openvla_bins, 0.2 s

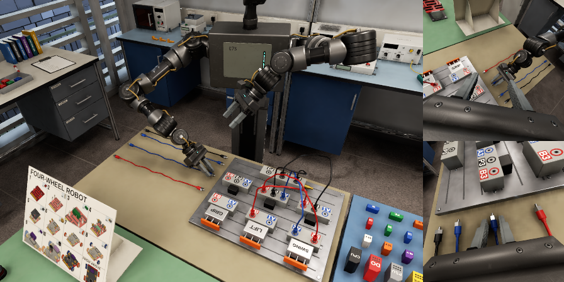R -8 139 1303, 64 75 16, -49 57 -67, 24. L 70 -82 1102, -65 70 31, -27 -59 76, 64. Base. Camera 940, -4 -78 -62

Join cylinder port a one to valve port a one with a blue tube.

129 129 128 128 128 128 55 128 128 128 128 128 128 149 128 128 128
